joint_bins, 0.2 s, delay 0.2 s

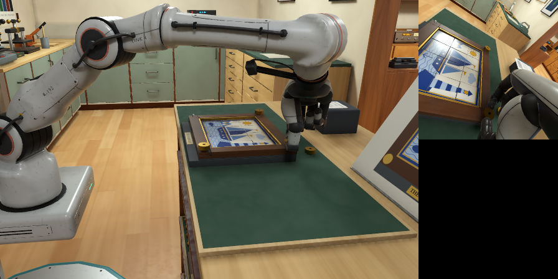R joints 23 44 49 3 108 -129, 720 -136 43, 1 0 -100, 34 94 1, 8, tips 24 45 154, 25 87 156, 9 62 94, -14 58 84, -30 58 76. Torso joints 330. Base. Camera 427 -855 346, 12 93 -36, 99 -13 1

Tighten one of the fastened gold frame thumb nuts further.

128 104 166 149 78 174 0 128 128 128 128 128 128 128 128 128 128 128 128 128 128 128 128 128 128 128
